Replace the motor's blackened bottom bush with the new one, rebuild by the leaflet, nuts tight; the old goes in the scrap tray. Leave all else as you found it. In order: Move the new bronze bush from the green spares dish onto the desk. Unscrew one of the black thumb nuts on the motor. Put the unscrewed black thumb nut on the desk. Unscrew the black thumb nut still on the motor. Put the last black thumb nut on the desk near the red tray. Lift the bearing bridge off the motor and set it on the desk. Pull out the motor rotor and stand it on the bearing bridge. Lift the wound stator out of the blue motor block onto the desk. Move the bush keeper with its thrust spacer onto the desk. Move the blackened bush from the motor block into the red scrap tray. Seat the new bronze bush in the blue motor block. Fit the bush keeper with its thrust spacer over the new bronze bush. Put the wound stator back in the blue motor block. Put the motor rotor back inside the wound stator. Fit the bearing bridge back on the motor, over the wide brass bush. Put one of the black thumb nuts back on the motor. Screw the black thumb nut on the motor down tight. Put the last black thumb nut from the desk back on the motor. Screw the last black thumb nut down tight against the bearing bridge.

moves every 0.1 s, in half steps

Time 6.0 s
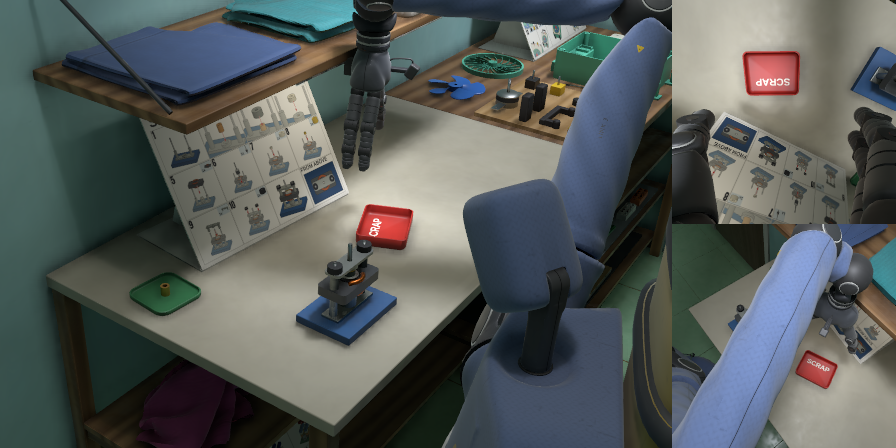C531 R520670625500600500472500404152t500408677i515590678m485590678e625592589

R501498498
B497502502
B490506507
B481512513
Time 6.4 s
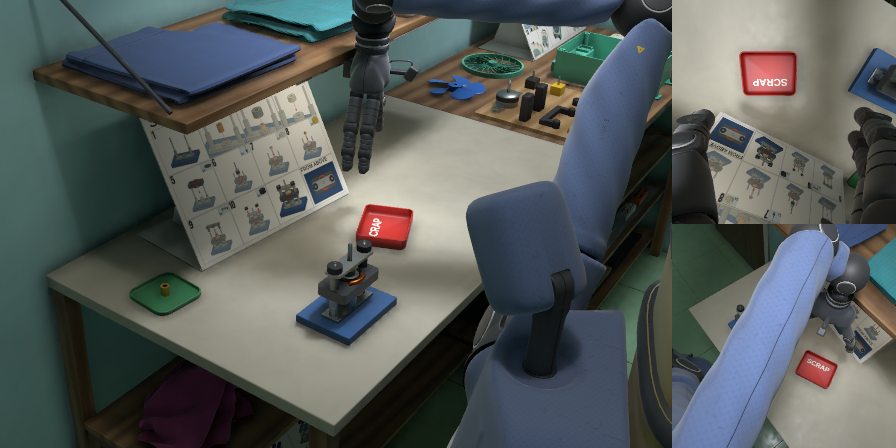C531 R519670622500600499474499404152t500408677i515590678m485590678e625592588

B471518519
B462523525
B455527530
R501498498 B449530534
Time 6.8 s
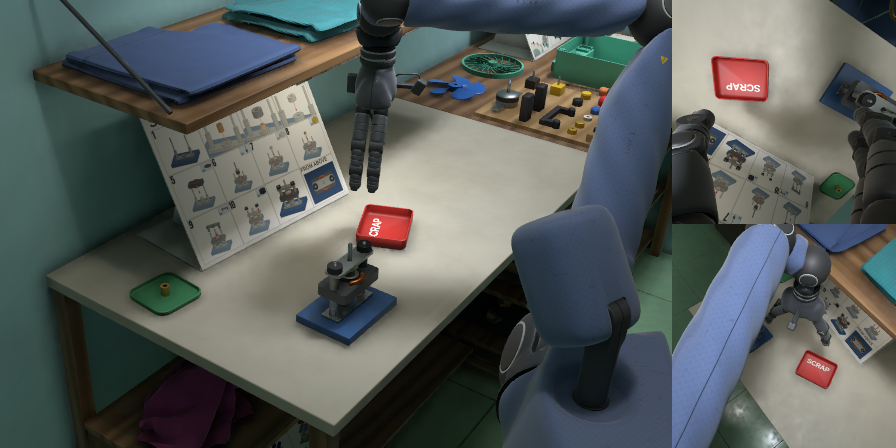C531 R521670602500600500481500402152t500408677i515590678m485590678e629592578

B445532536
B443533538
B442534538
B444533536
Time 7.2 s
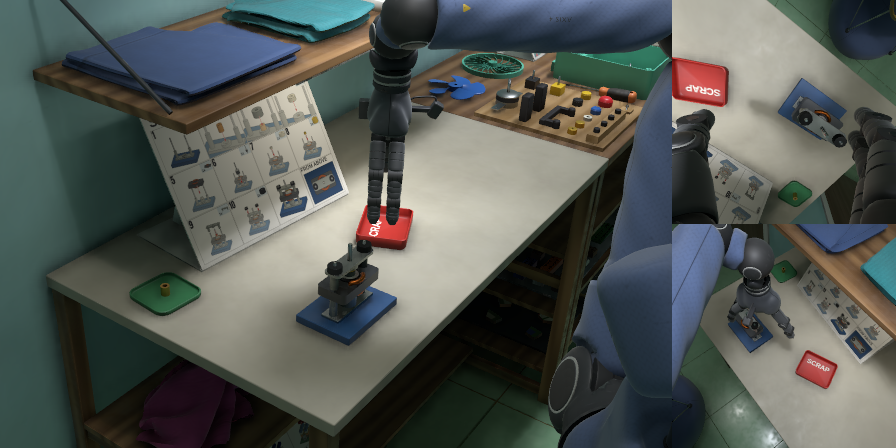C531 R526670575500600500492500400152t500408677i515590678m485590678e635592563

B448531534
B454527531
B461523526
B470519520
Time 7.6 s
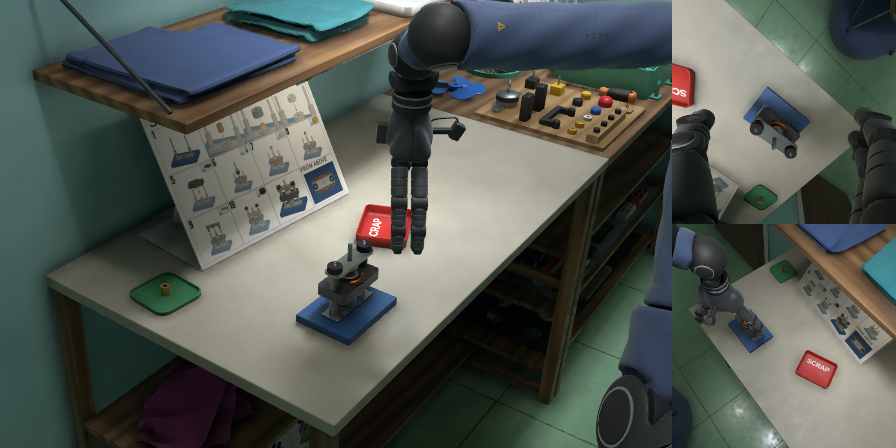C531 R532669555500600500501500400152t500408677i515590678m485590678e641592552

B479513514
B489507507
hold
hold
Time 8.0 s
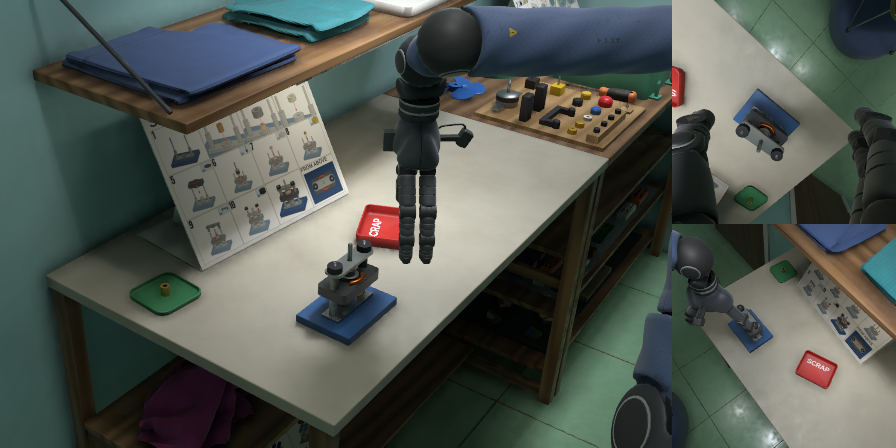C531 R533670550500600500503500400152t500408677i515590678m485590678e644592548

hold
hold
hold
hold
hold
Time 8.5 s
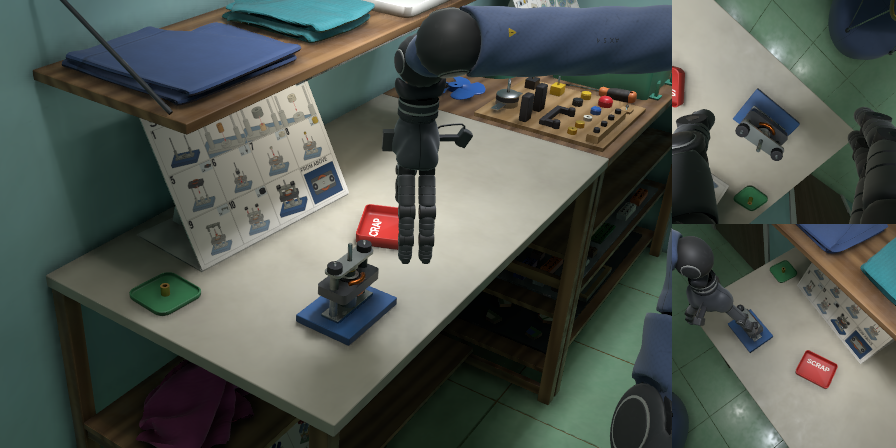C531 R533670550500600500503500400152t500408677i515590678m485590678e644592548

R501494498
R502484497e499490504
R502470497e501476506
R502458497e499464504
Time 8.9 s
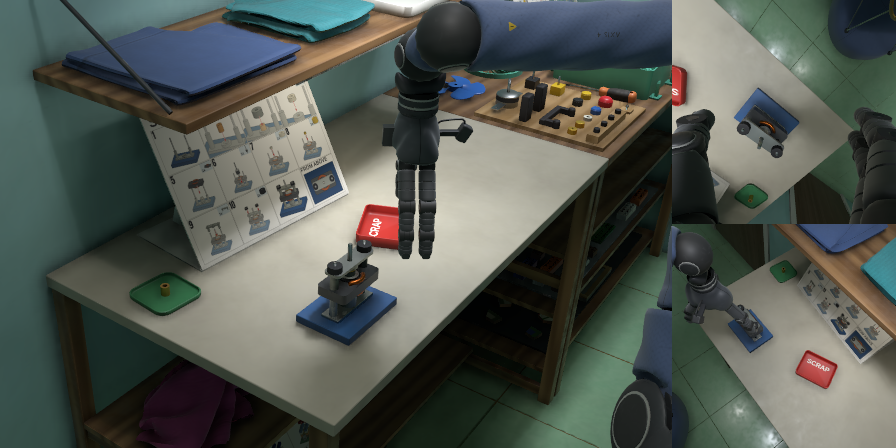C531 R533666550500600500503500400152t500408677i515590678m485590678e644589548

R501448498e498458499
R501446498e497456498
R503452500e499460502
R503458500e499462504
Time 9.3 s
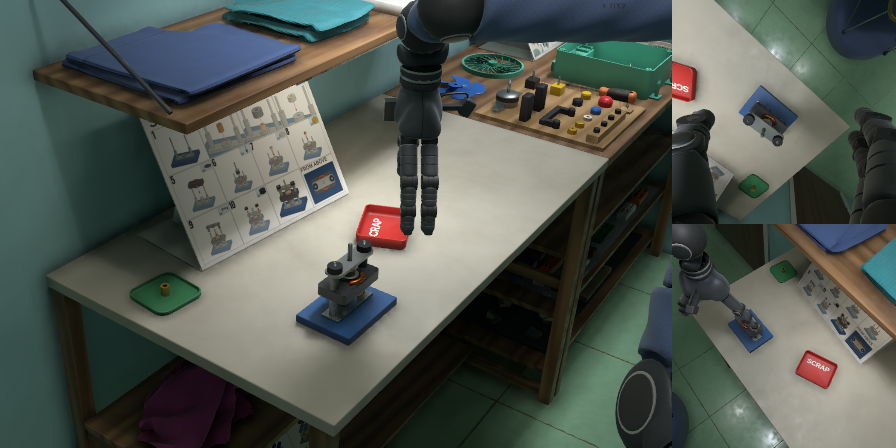C531 R533656550500600500503500400152t500408677i515590678m485590678e644579547

R501456498e499462504
R502456497e499462504
R502458497e499464507
R501456498e498462506
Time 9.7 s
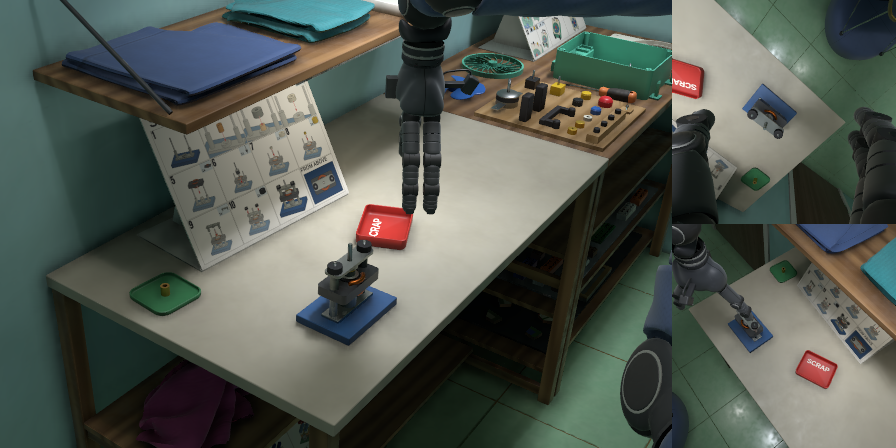C531 R533647550500600500503500400152t500408677i515590678m485590678e644570547

R501456498e498462506
R502456497e499462504
R502458497e501464506
R501458498e499462504
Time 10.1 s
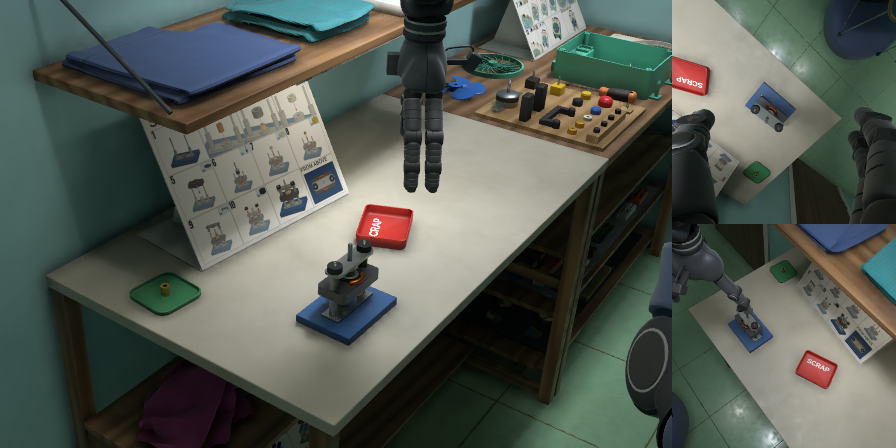C531 R533638550500600500503500400152t500408677i515590678m485590678e644562547

R501460498e499464507
R504466498e500468513
R504480498e501480516
hold
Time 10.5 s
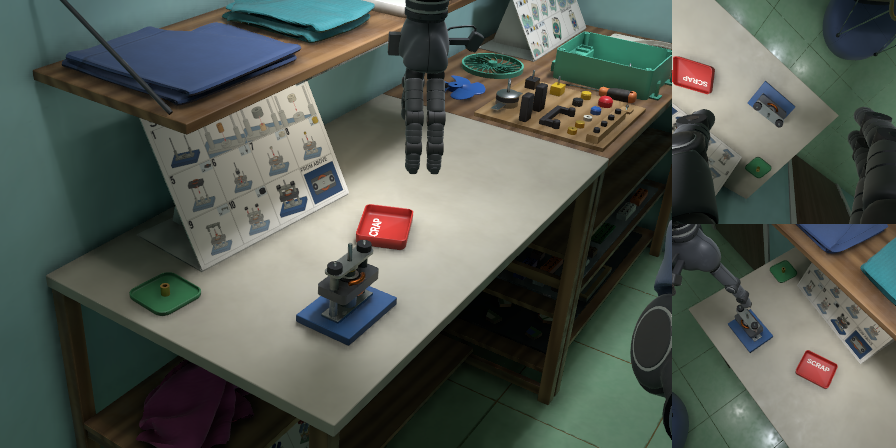C531 R533632550500600500503500400152t500408677i515590678m485590678e644554548

hold
hold
R502494497
hold
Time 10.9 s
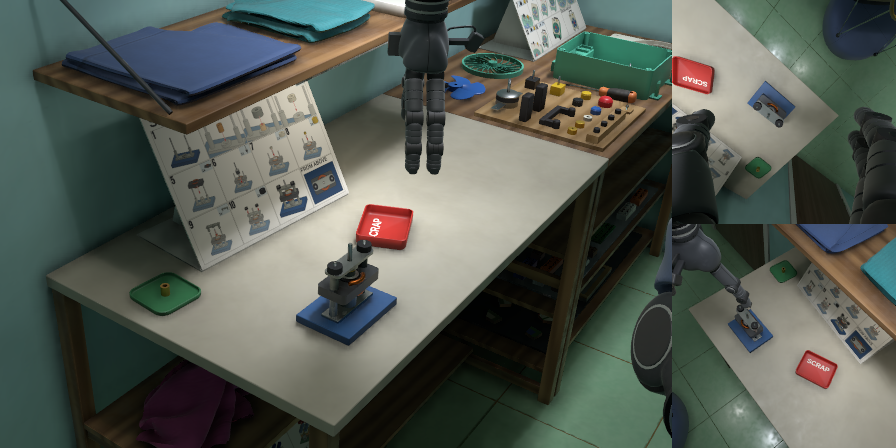C531 R533632550500600500503500400152t500408677i515590678m485590678e644554548

R496500499502502501500t500507500i500493500m500493500
R482512501504508505500t500512500i500488500m500488500e492508514
R463526502507514508500t500511500i500489500m500489500e487512520
R445540505509520512500t500509499i500490499m500490499e475522536
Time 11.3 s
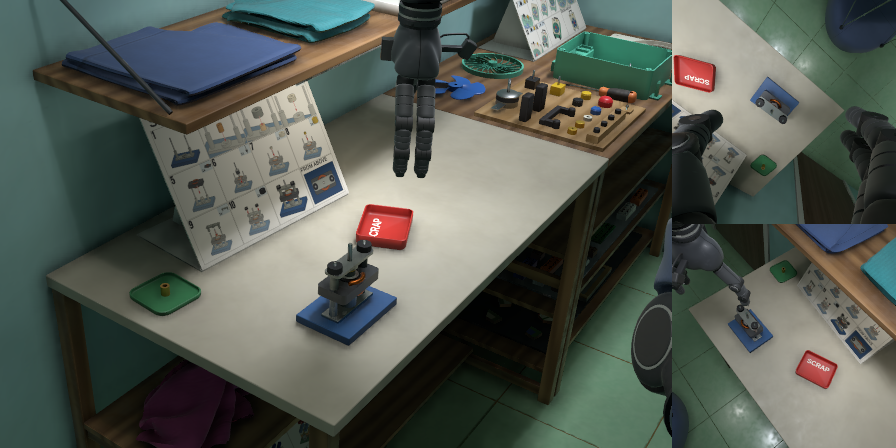C531 R528635551498600502497502400137t500419677i515579679m485579679e642555550

R430550509511524516500t500507499i500489499m500489499
R421560510512528520500t500506500i500489500m500489500
R417562509513530523500t500506500i500488500m500488500
R417560509512530524500t500507500i500488500m500488500
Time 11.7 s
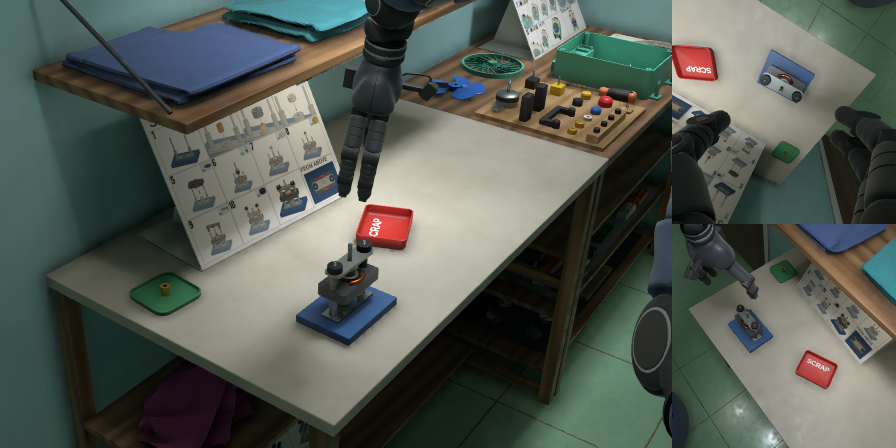C531 R512648554488598513477510403116t500427677i515566678m485566678e632561559

R417560509512530524500t500508500i500488500m500488500
R417562509510530526500t500508500i500488500m500488500
R415562508509528527500t500509500i500488500m500488500
R417562509506528528500t500509500i500488500m500488500
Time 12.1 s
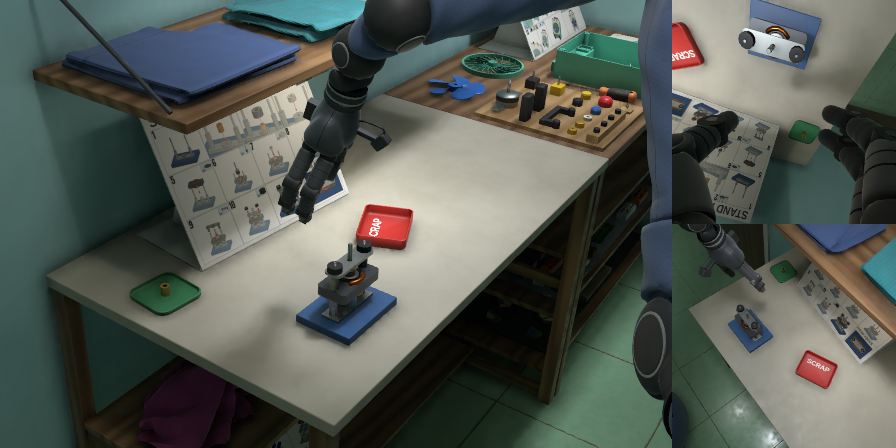C531 R493662557476594524454511412091t500437677i515551678m485551678e618565565

R417562509506528528500t500510500i500488500m500488500
R417562509506526528500t500510500i500488500m500488500
R416564510507526531500t500510500i500488500m500488500
R419564513505526532500t500511500i500488500m500488500
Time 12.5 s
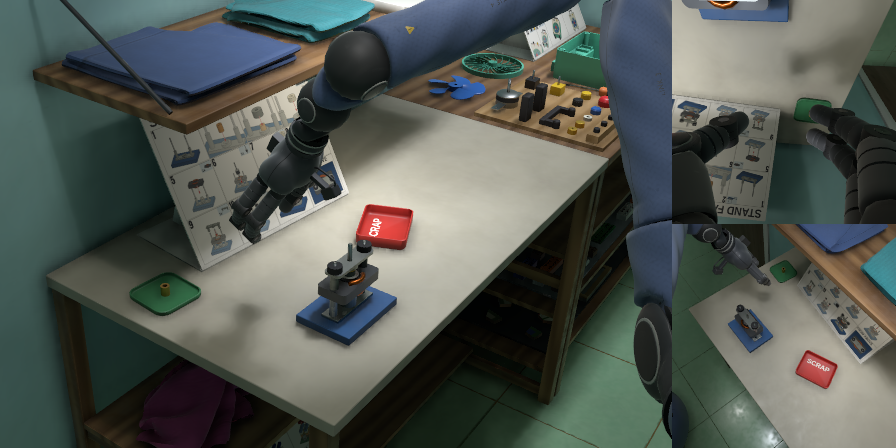C531 R474677560466587535436505424065t500449677i515537678m485537678e600569568

R421566514504526531500t500512500i500488500m500488500e421546527
R421566520504524531500t500512500i500495500m500495500
R420564521503524532500t500512500i500495500m500495500
R418562520501522534500t500512500
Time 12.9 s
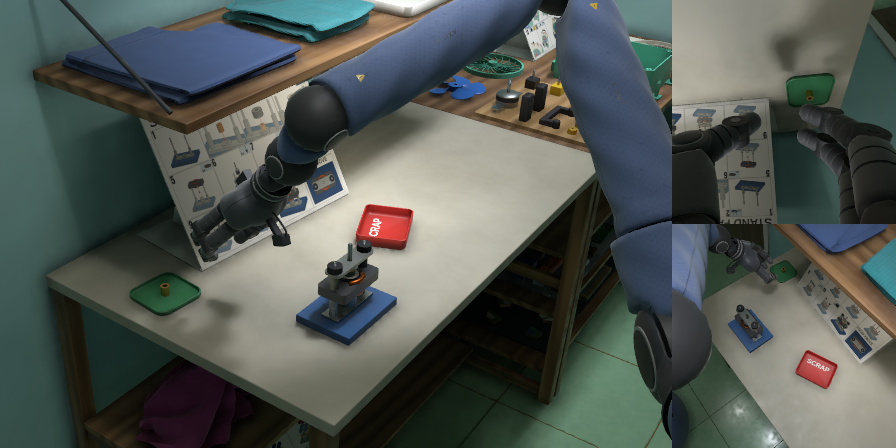C531 R456691564456578544423492437041t500464677i515527678m485527678e582577570

R421560517501520534500t500503499i500497499m500497499
R425556518501520531500t500513496i500488497m500488497
R439548513500516526500t500502500i500499500m500499500
R454534510500510520500t500512497i500493498m500493498
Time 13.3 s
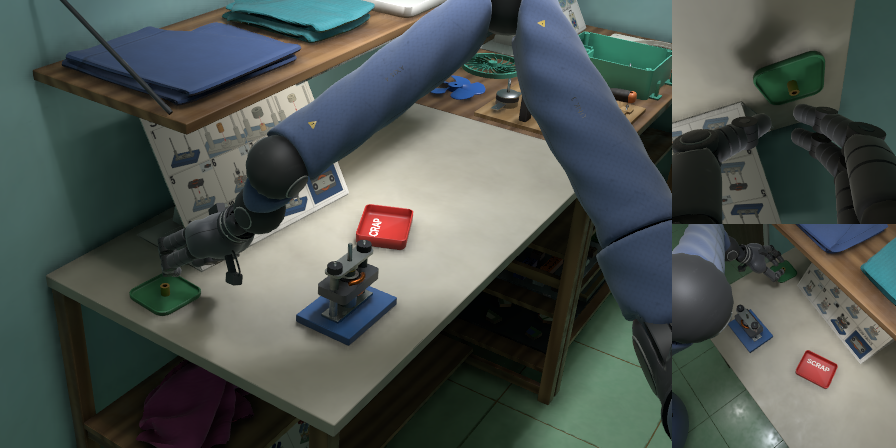C531 R440704569448568552417476449021t500475675i515519677m485519677e564584568

R474516505501506516500t500499502i500506502m500506502
R490504503i500505501m500505501
hold
hold
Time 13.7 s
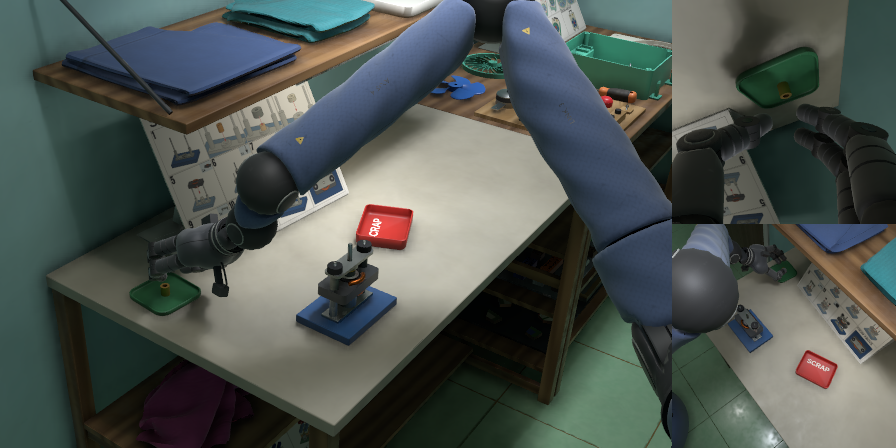C531 R436706569445564553418470451027t500475676i515524678m485524678e560586568

hold
hold
hold
R502492497
R504492495
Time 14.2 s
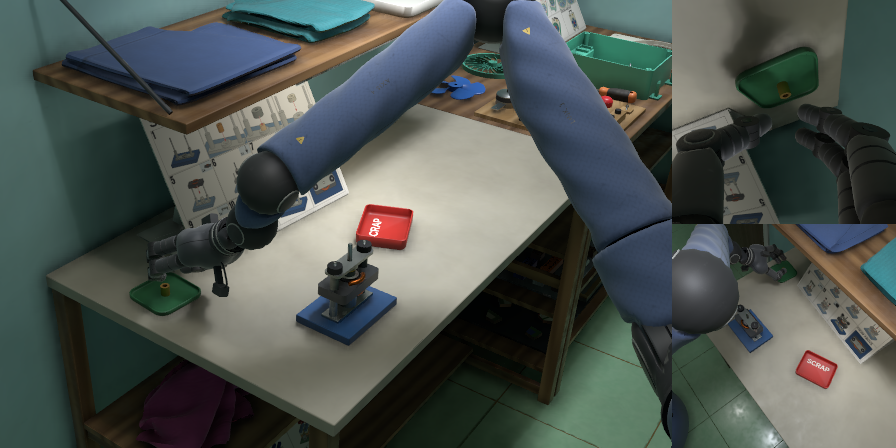C531 R436706569445564553418470451028t500475677i515525678m485525678e561586568

hold
hold
R485502503
R471510508
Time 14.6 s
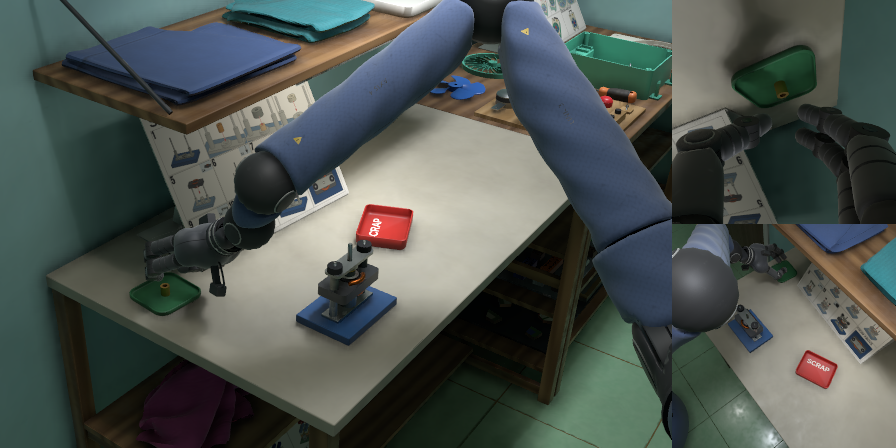C531 R434707570445564553418470451028t500475677i515525678m485525678e560587568

R477526507
R492536504
R503534500
R502522497
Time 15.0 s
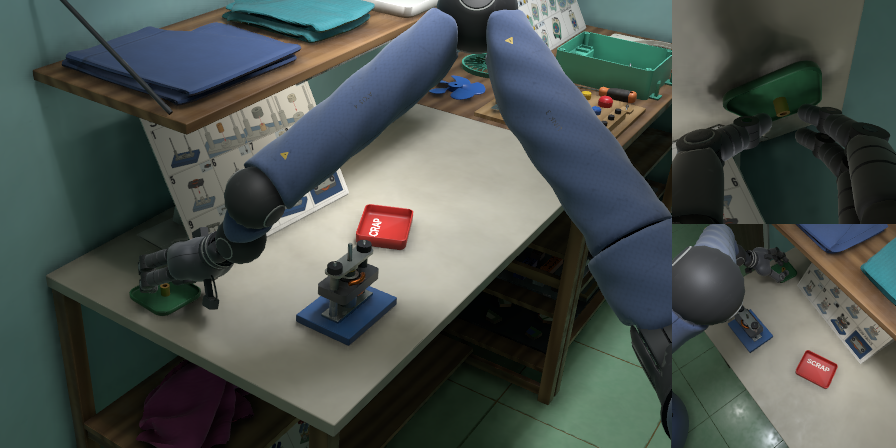C531 R432714571445564553418470451028t500475677i515525678m485525678e555590568

R502510497
hold
Rt500499500
Rt500504500i500496500m500496500
Ri500495500m500495500
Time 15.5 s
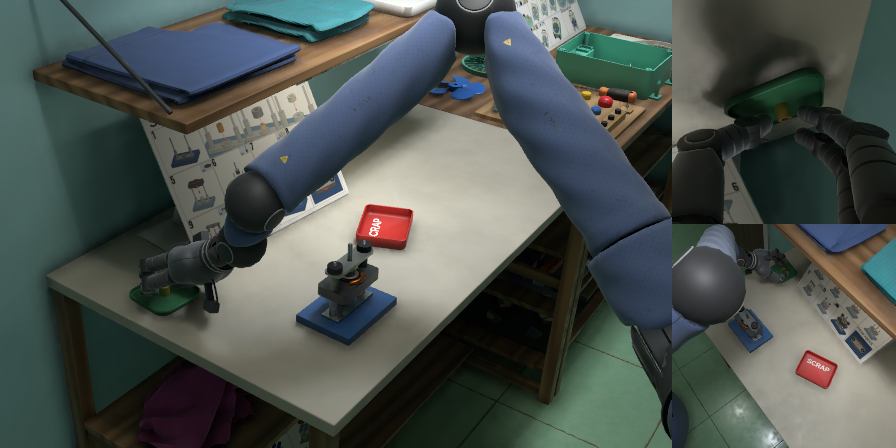C531 R432715571445564553418470451024t500477676i515523678m485523678e554591568

Rt500504500
Rt500504500i500495500m500495500
Rt500504500i500495500m500495500
Rt500504500i500495500m500495500
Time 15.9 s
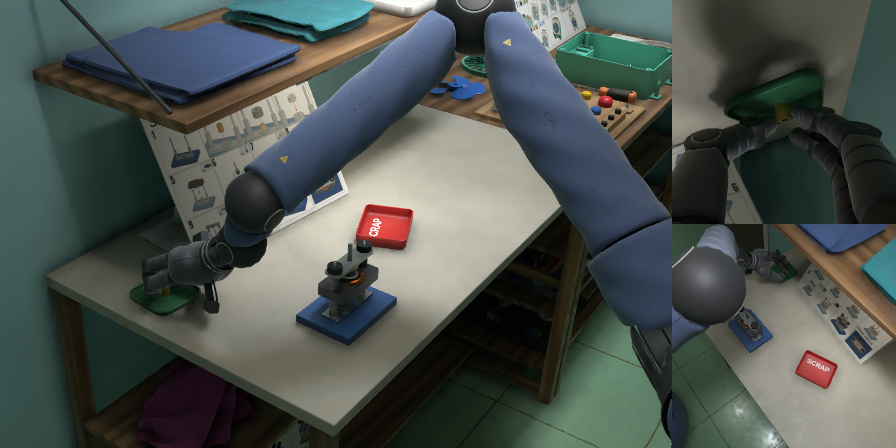C531 R432715571445564553418470451013t500482676i515517678m485517678e554591568

Rt500504500i500495500m500495500
Rt500504500i500495500m500495500
Rt500499500i500501500m500495500
Ri500501500m500495500
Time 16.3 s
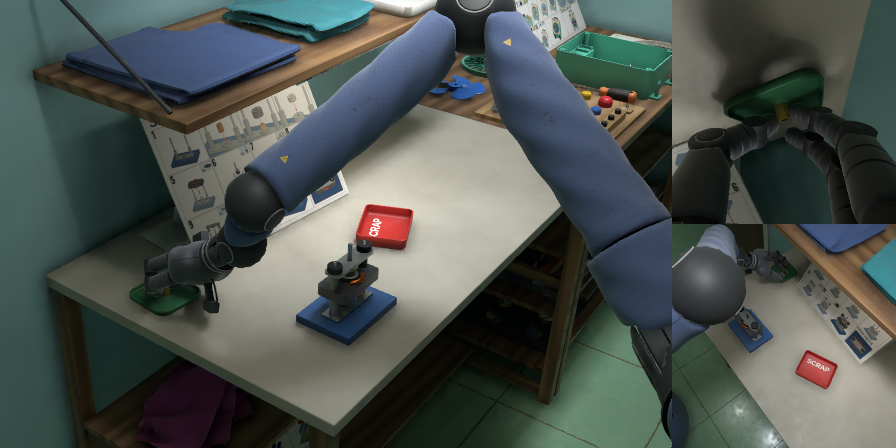C531 R432715571445564553418470451009t500483677i515516679m485512678e554591568

Rm500495500
Rt500502499i500497499m500500499
Rt500506498i500495498m500499498
Rt500508497i500493497m500497498
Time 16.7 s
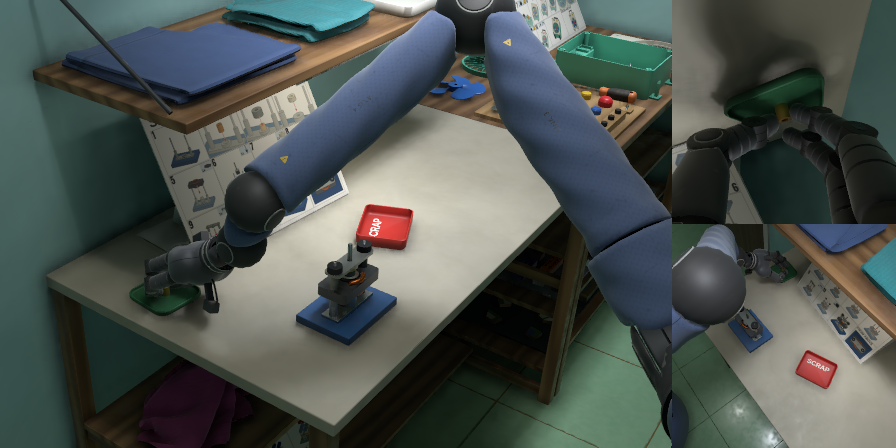C531 R432715571445564553418470451005t500484676i515515678m485509677e554591568

Rt500508498i500493498
Rt500506498
Ri500493498
Ri500492497m500499500
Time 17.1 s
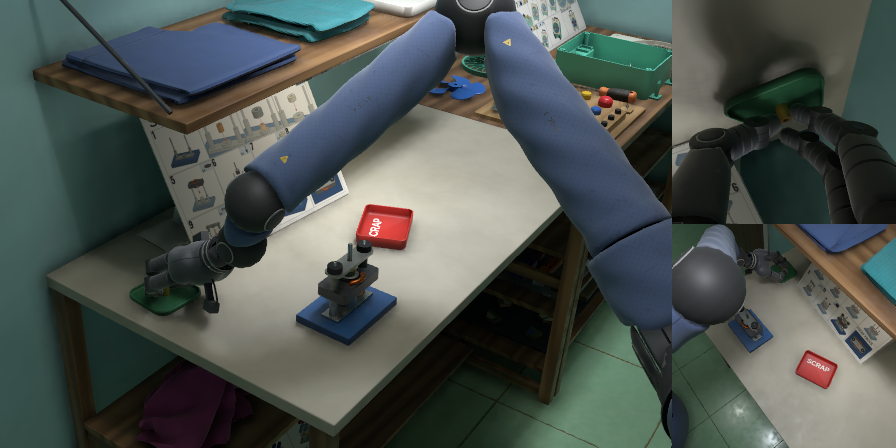C531 R432715571445564553418470451002t500486676i515515678m485506676e554591568

hold
R501494498
R501480498
R504466495
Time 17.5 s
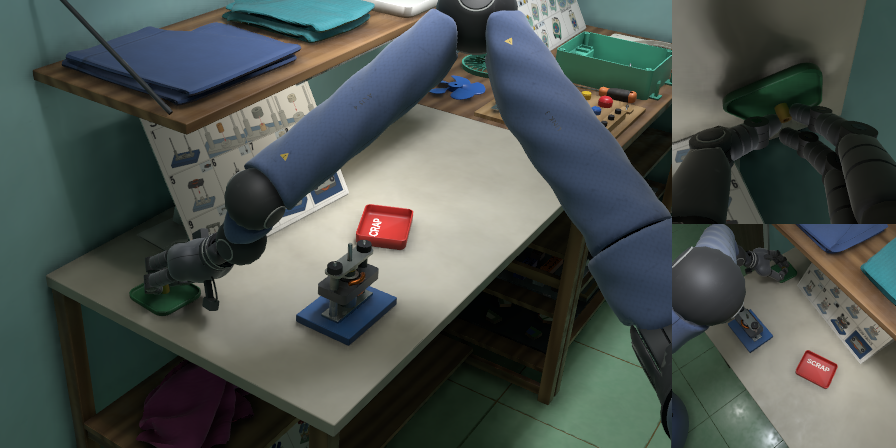C531 R432713571445564553418470451002t500486676i515515678m485505676e555591568

R519464482e515482497
R536468470e517484498
R552472457e522508520
R563478445e521512522
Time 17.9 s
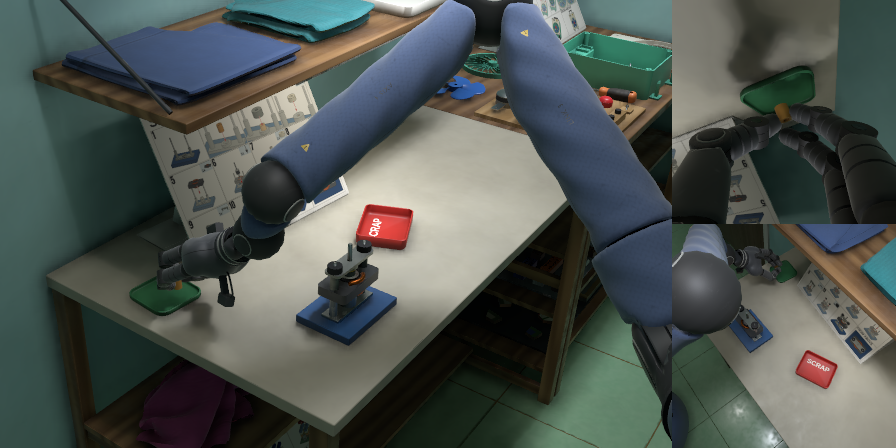C531 R440707563444564553418470451002t500486676i515515678m485505676e560588569

R566490445
R566498445
R571504444
R580508440
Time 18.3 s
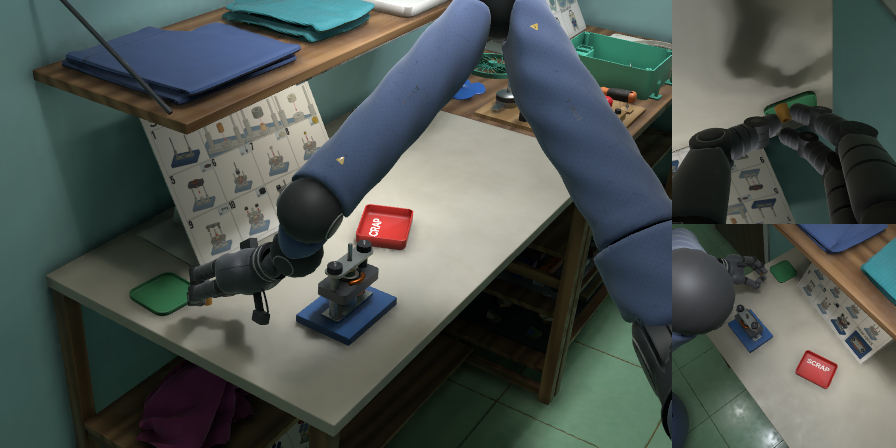C531 R455707552444564553418470451002t500486676i515515678m485505676e562585567

R579510437
R575512439
R561514451
R547518463
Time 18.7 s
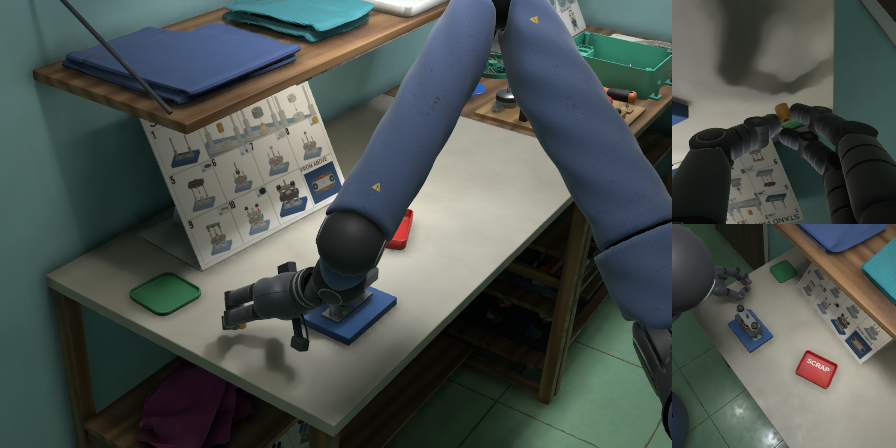C531 R469710540444564553418470451002t500486676i515515678m485505676e559579560

R526522480
R509522492
R502514497
R501502498498500499500
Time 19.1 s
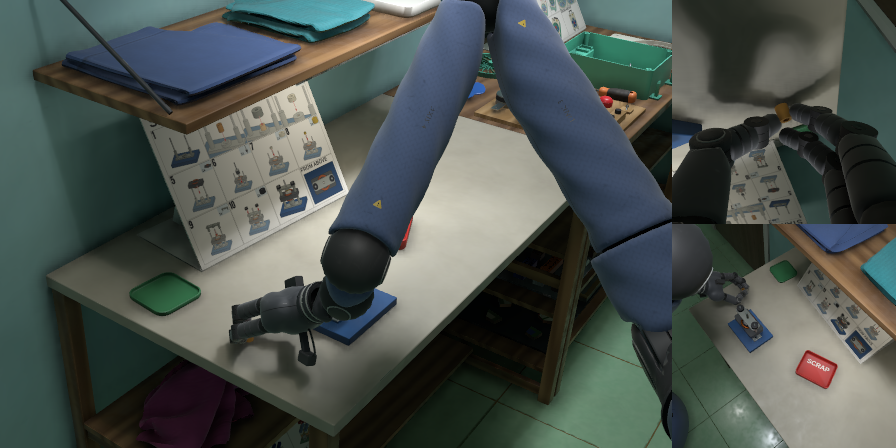C531 R471715539445564553418470451002t500486676i515515678m485505676e554579556

hold
hold
R502498497
R502500497
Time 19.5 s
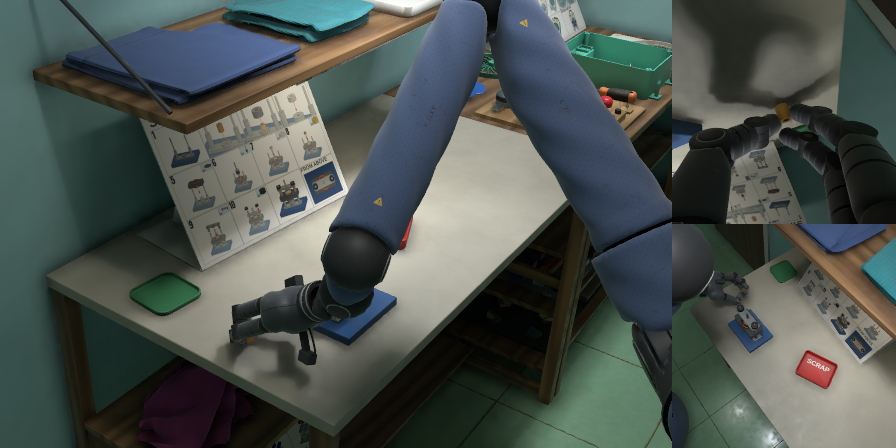C531 R471715539445565553418470451002t500486676i515515678m485505676e555579557

R501504498
R501504498
R501504498
R502504497
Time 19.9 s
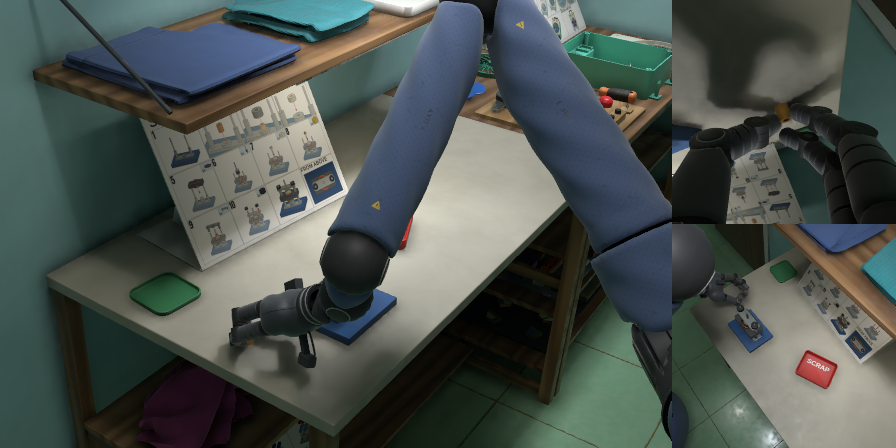C531 R471716539445565553418470451002t500486676i515515678m485505676e553580557

R502504497
R501504498
R501496498
hold
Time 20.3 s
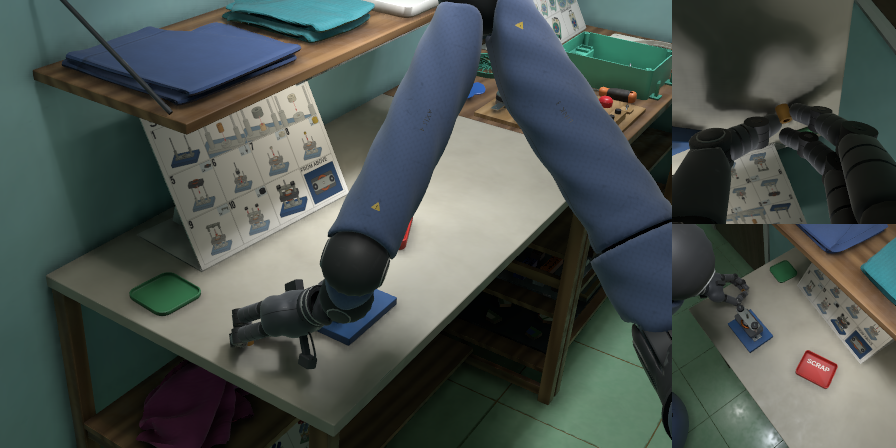C531 R471716539445564553418470451002t500486676i515515678m485505676e553580557

hold
hold
hold
hold
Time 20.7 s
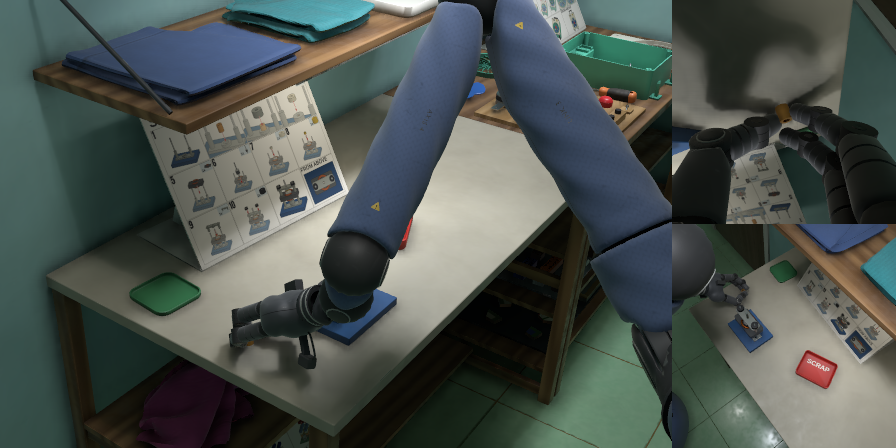C531 R471716539445565553418470451002t500486676i515515678m485505676e553580557

Rt500503499i500496499
Rt500499500i500499500
Rt500498500i500501500m500502500
Rt500497500i500503500m500503500
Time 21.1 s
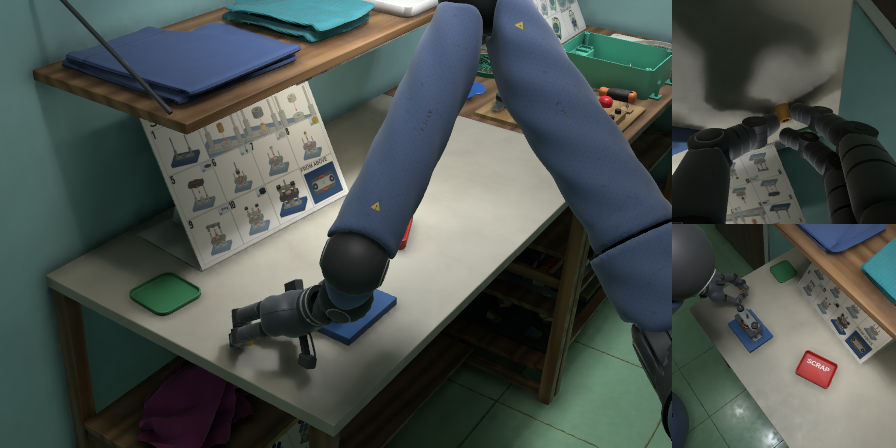C531 R471716539445565553418470451005t500484676i515516678m485506676e553580557

Rt500497499i500504499m500505500
Rt500492500i500508500m500513501
Rm500515502
Rt500494501m500513502
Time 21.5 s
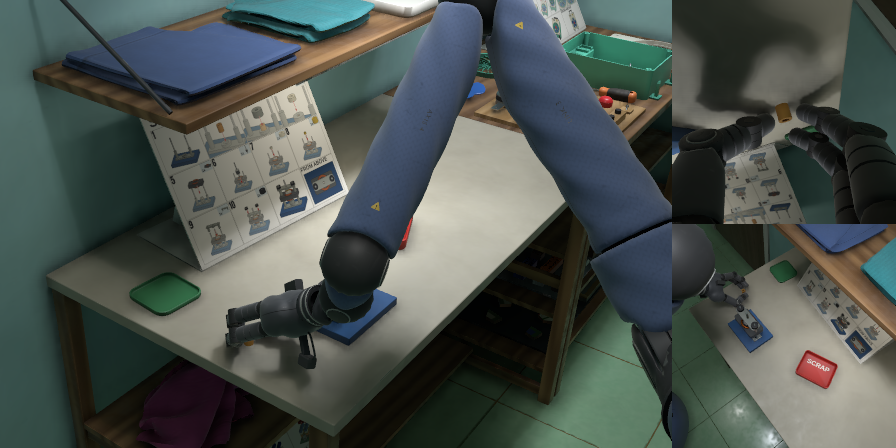C531 R471716539445564553418470451021t500478676i515524678m485519677e553580557

Rt500495501
hold
R503492500t500495501m500502500
R504482498
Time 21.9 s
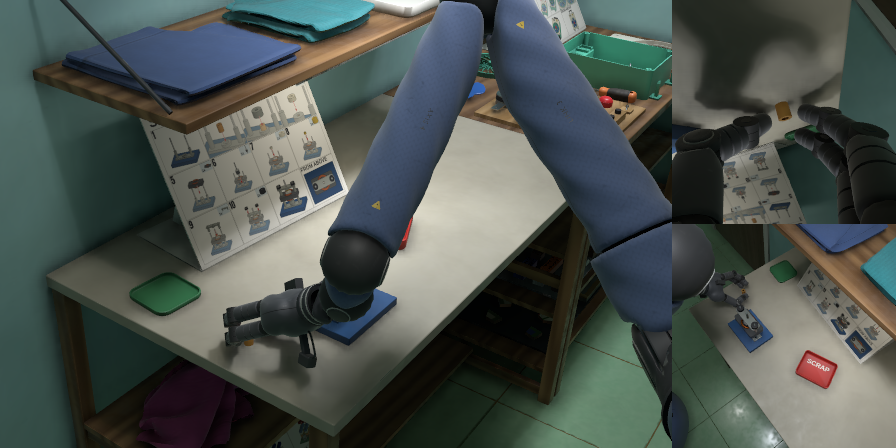C531 R471716539445565553418470451028t500473676i515525678m485524678e553580557

R502470497t500498501
R501458498t500501500
R501458498
R501466498
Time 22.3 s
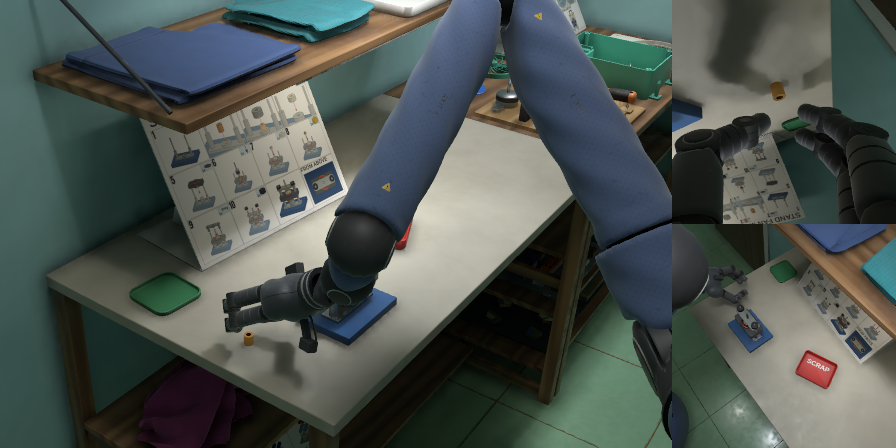C531 R471708539445565553418470451029t500473677i515525678m485524678e559577558

R501478498
R501488498
hold
hold
hold
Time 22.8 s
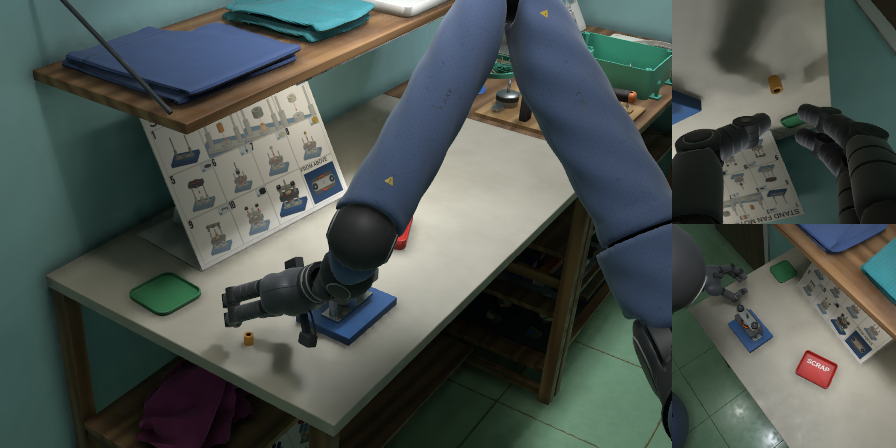C531 R471706539445565553418470451029t500474677i515525678m485524678e561576558

R501486498
R501476498
R502472497
R502476497
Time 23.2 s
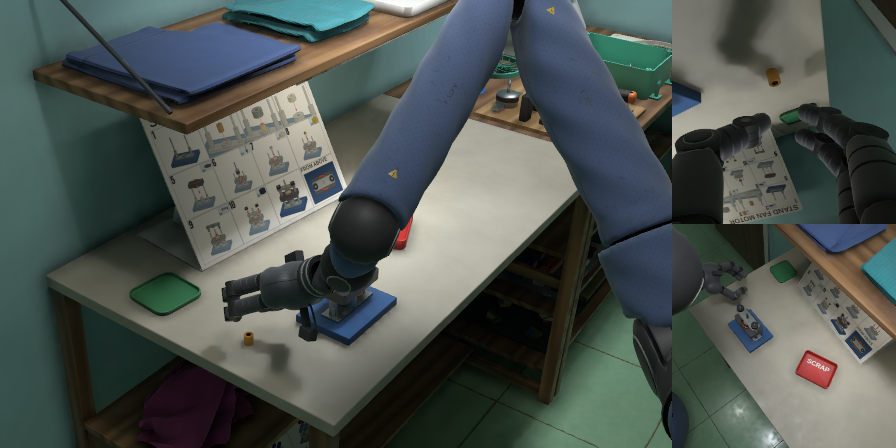C531 R471703539445565553418470451029t500474677i515525678m485524678e564574558

R501484498
hold
hold
hold
hold
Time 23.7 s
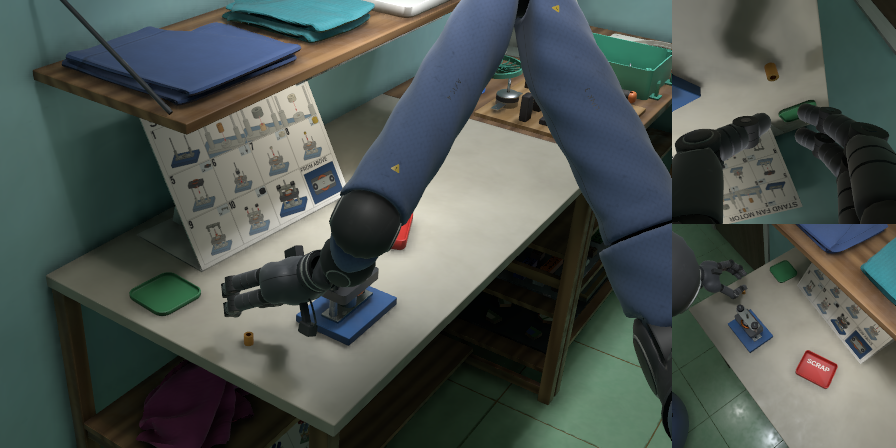C531 R471701539445565553418470451029t500474677i515525678m485524678e565574558

Rt500491503i500509502m500510503
Rt500470507i500531506m500530506
Rt500452504i500549503m500552503
Rt500448497i500550498m500552497
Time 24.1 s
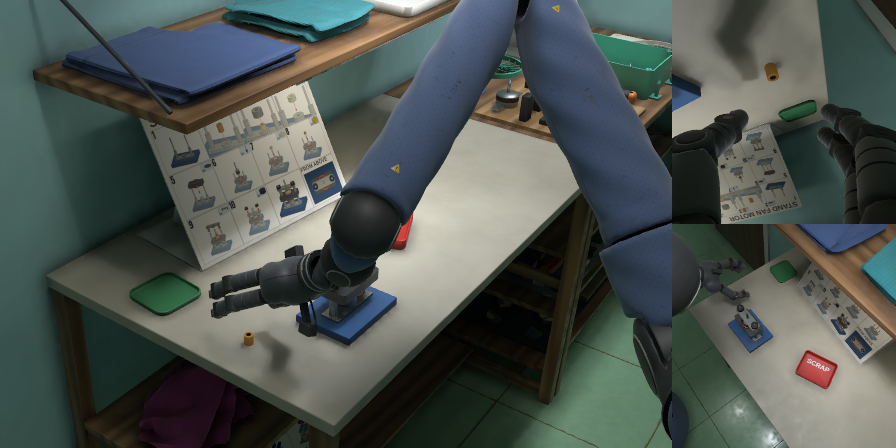C531 R471701539445565553418470451104t500436683i515562684m485563684e565574558

Ri500537494m500537494
Rt500479494i500521495
hold
Ri500503499
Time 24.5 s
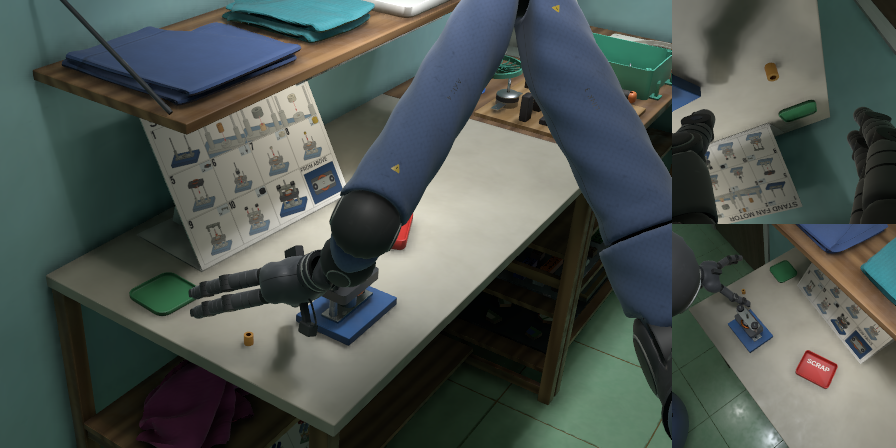C531 R471701539445565553418470451152t500408677i515590678m485590678e565574558

R501496498501500498500t500504500i500496500m500496500
R497490500502496494500t500513500i500488500m500488500
R492484504503492490500
R486490515502488484500t500510499i500490499m500490499
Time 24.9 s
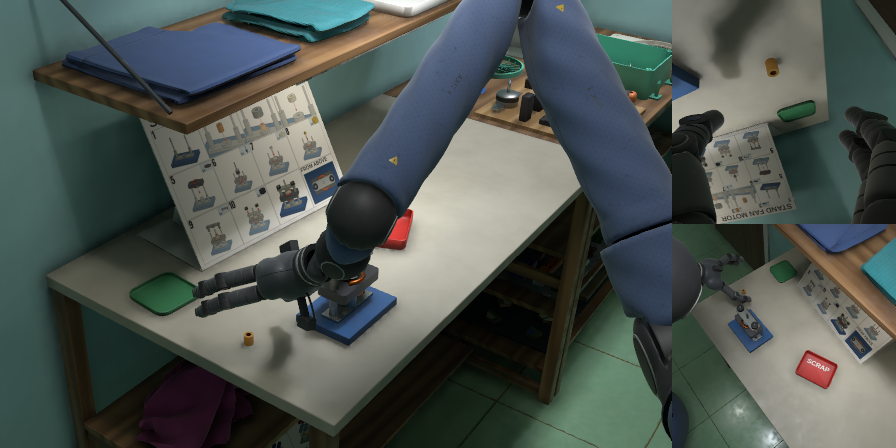C531 R470700540447567552418476448136t500420677i515579679m485578679e567574560

R479500527503482477500t500507499i500490499m500490499
R480508538504478472500t500507500i500489500m500489500
R490510543504476472500t500506500i500488500m500488500
R506502541502476474500t500507500i500488500m500488500
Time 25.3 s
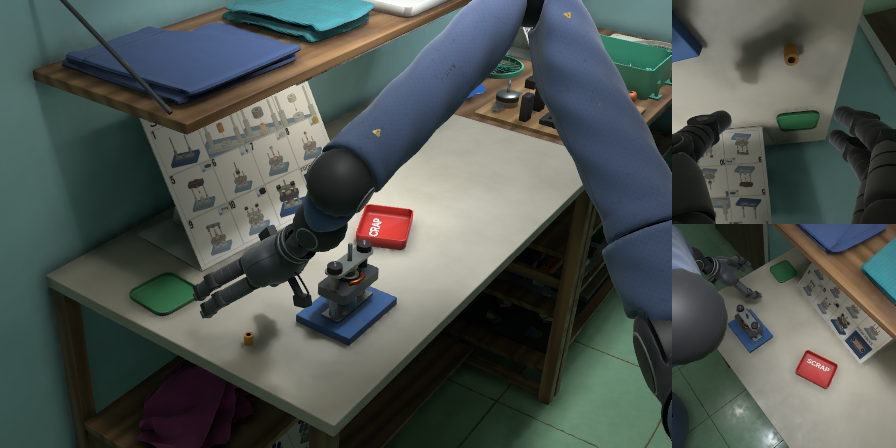C531 R467703548454576545425493434114t500429676i515565678m485564678e574581570

R522492537502474474500t500507500i500488500m500488500
R533482529502474474500t500508500i500488500m500488500
R541478519501474473500t500508500i500488500m500488500
R543474513501474473500t500509500i500488496m500488495
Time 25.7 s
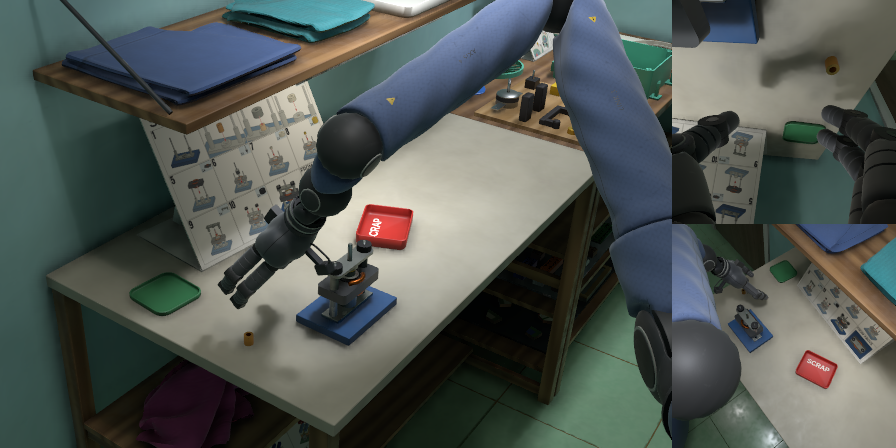C531 R474700554461584537440507421089t500438676i515550678m485550678e587585579

R543470510500472474500t500509500i500488490m500488489
R542468508500472474500t500510500i500487484m500487483
R542468505498472476500t500509500i500488486m500489487e544486499
R543470503498472476500t500512493i500489492m500489493e545466482
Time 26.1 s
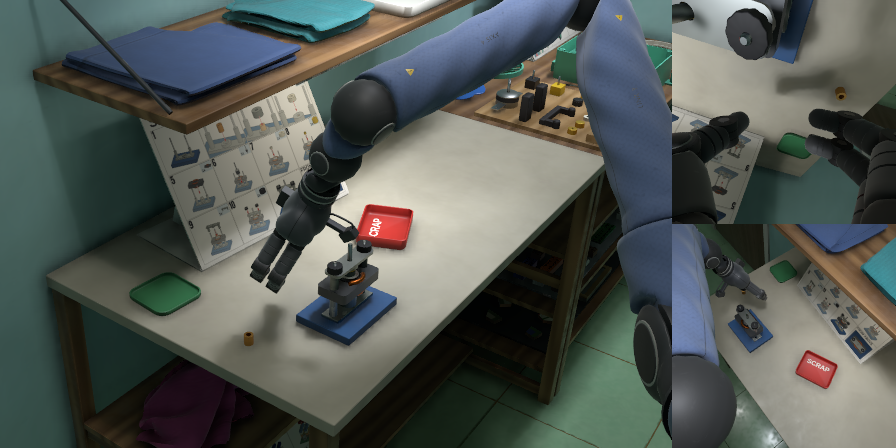C531 R483694555470591528461515409061t500450676i515533661m485533661e598585581

R543468503498470476500t500512488i500492497m500496498e541472486
R543466500496470476500t500512484m500494499e537490498
R542468502494470478500t500512489i500497500
R540470501493470479500t500509494m500497500
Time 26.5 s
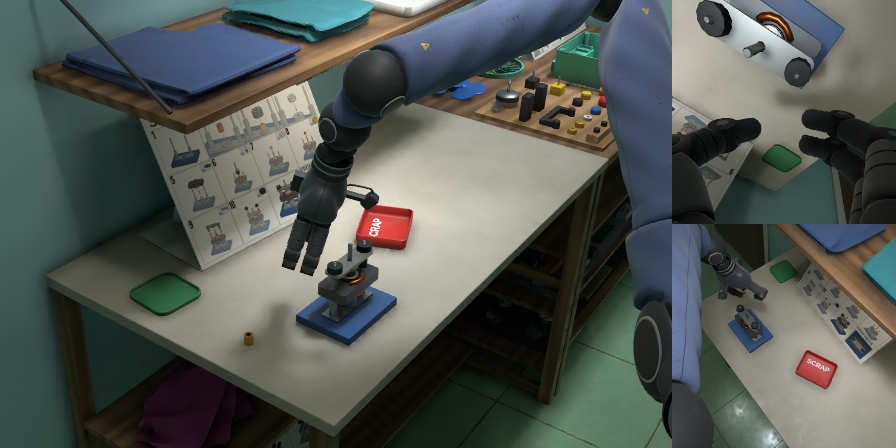C531 R493688555480596519485516402038t500467660i515527660m485527660e607581579

R541468499493470479500t500507498i500499500
R541466499493468479500t500495504i500499500
R542468498493468479500t500496502i500497499m500498499e520484488
R542468498492468481500t500503499i500500499m500499500e523460467
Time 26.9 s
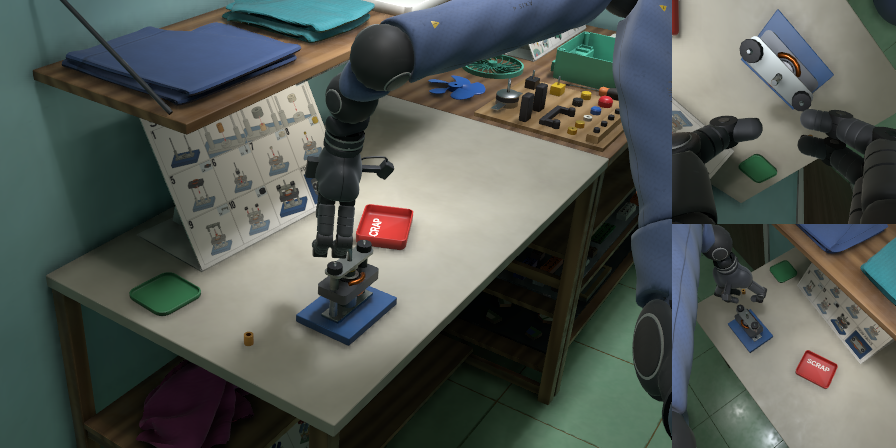C531 R502682555490599510511511401037t500466661i515525660m485525660e614579578

R540468498491470483500i500501500m500500501e524452460
R538468497489470484500m500501501e518466471
R537472498490474487500
R533474500495484491500
